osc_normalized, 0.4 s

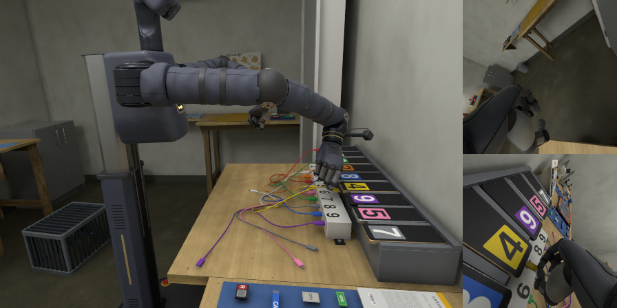R 571 -146 79, -24 3 -97, -13 -99 1, 0, tips 16 41 107, 19 53 110, 7 46 63, -10 43 56, -22 42 51. L 387 412 148, -18 -7 -98, 34 -94 0, 7, tips 18 -32 107, 18 -62 108, 7 -44 74, -10 -40 66, -21 -39 59. Base. Camera 349 -966 432, -7 96 -28, 100 5 -5

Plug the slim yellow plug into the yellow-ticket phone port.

[-0.115, 0.012, 0.001, -0.001, -0.006, 0.000, 0.99, -0.015, -0.046, 0.056, -0.014, 0.042, 0.061, 0.000, 0.000, -0.010, -0.004, 0.007, -0.007, 0.000, 0.000, 0.000, 0.000, 0.000, 0.000, 0.000, 0.000, 0.000, 0.87, 0.000, 0.000, 0.000, 0.000, 0.000, 0.000, 0.000, 0.000, 0.000, 0.000, 0.000, 0.000, 0.000, 0.000, 0.000, 0.002, 0.000, 0.001]
